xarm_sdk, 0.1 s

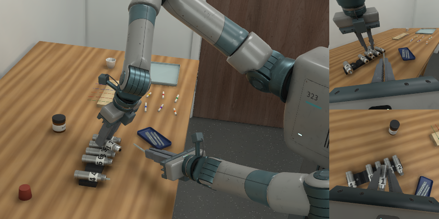R 496 -515 67, 5 -42 -91, -99 -13 1, 24. L 435 -373 62, -9 -95 -29, -100 10 -1, 5. Camera 1325 427 876, -66 -57 -48, -68 73 8
right.set_servo_cartesian([496.4, -515.2, 66.7, 179.6, -25.1, -82.5])
right.set_gripper_position(162)
left.set_servo_cartesian([435.3, -373.4, 62.0, -178.9, -73.1, -96.7])
left.set_gripper_position(34)

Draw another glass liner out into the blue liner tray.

right.set_servo_cartesian([526.5, -504.4, 66.6, 180.1, -25.2, -73.3])
right.set_gripper_position(3)
left.set_servo_cartesian([382.7, -407.9, 56.9, -179.4, -69.9, -103.3])
left.set_gripper_position(1)
